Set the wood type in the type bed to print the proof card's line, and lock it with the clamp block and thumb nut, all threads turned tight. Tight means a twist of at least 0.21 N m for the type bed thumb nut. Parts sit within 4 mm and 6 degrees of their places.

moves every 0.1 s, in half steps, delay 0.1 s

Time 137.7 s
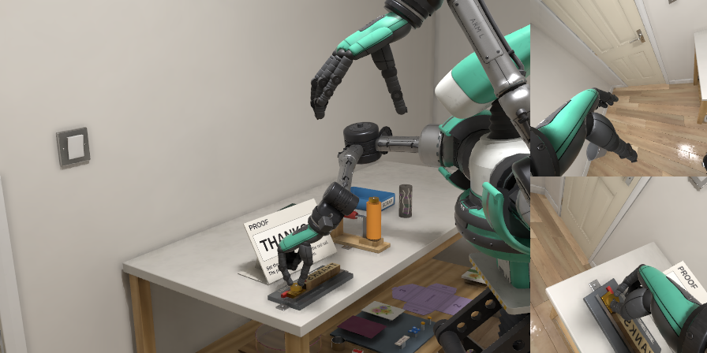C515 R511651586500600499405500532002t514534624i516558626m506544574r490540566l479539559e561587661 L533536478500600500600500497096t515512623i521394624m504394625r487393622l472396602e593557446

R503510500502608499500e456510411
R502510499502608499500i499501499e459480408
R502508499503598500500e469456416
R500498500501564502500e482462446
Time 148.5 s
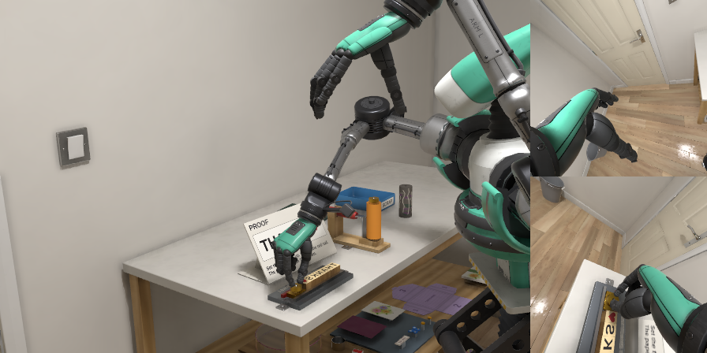C515 R511650586501600500422501437001t515536625i516559626m506544574r490540566l479539559e569572670 L533536478500600500600500497096t515512623i521394624m504394625r487393622l472396602e593556446

R499500498497428500500e502540511
R499498498497428500500e499570511
R500500500499426498500e493586504
R500496500500416500500
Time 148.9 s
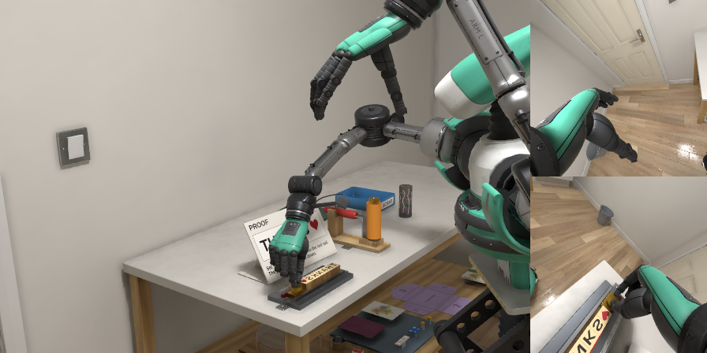C515 R511650585500600500461500408001t515536625i516559626m506544574r490540566l479539559e569578671 L532536478500600500600500497096t515512623i521394624m504394625r487393622l472396602e593557446

R503502500500408500500
R500504497497432500500
R502516499499472498500
R501516502500530500500
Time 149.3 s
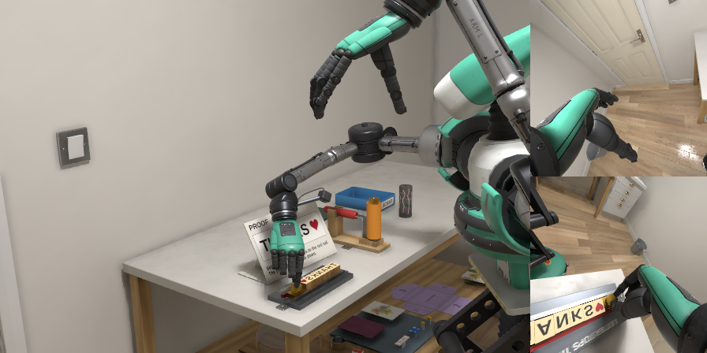C515 R511650585500600499510499400001t516535625i516559626m506544574r490540566l479539559e565588667 L532536478500600500600500497096t515512623i521394624m504394625r487393622l472396602e593557446

R500514503503574500500
R500514503500592500500
R501514502500588500500t501499500
R503514500498582501500
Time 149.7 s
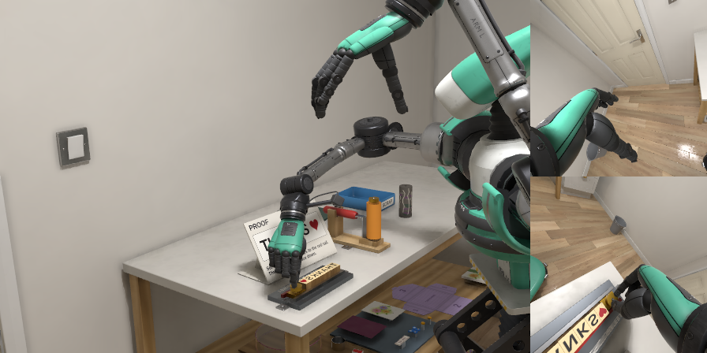C515 R511650586500600500465500406000t513536624i516559626m506544574r490540566l479539559e568585671 L533536478500600500600500497096t515512623i521394624m504394625r487393622l472396602e593557446

R503514500500582500500t503498500
R502514499498582501500
R502512499498590501500t504498501
R502512499498598501500t504498501i500500499
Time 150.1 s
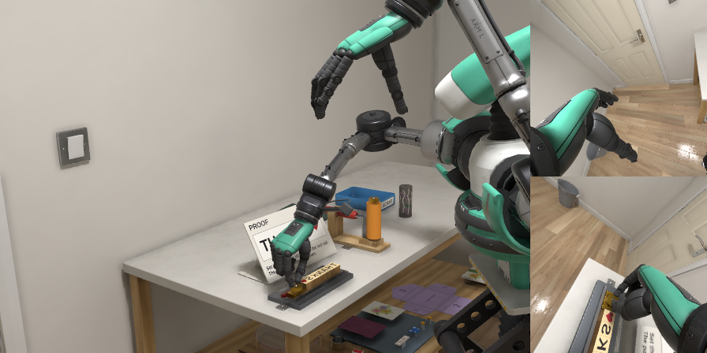C515 R511650586500600500421501439000t513536624i516558626m506544574r490540566l479539559e570582673 L533536478500600500600500497096t515512623i521394624m504394625r487393622l472396602e593557446

R500512497500606503500t505498501
R500512497500608503500
R500512497500608503500t505498501e445520428
R500510497500608503500e444518419
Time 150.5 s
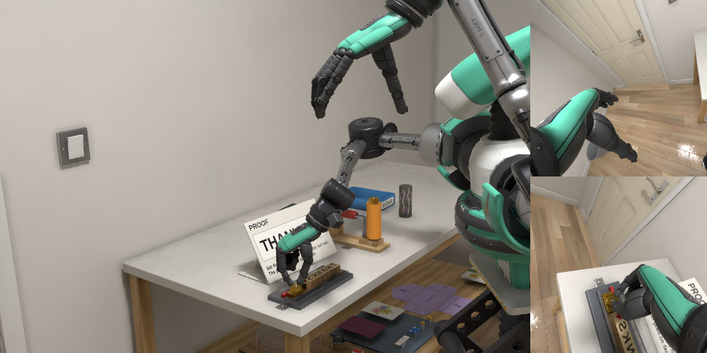C515 R511651586501600499400501505000t513536624i516558625m506544574r490540566l479539559e564585666 L533536478500600500600500497096t515512623i521394624m504394625r487393622l472396602e593557446

R500510497501608502500t506498501e447520413
R500510497501608502500i500501501e453524411
R500510497501608502500t505497502e459496411
R500510497503608503500t505496502e463476407
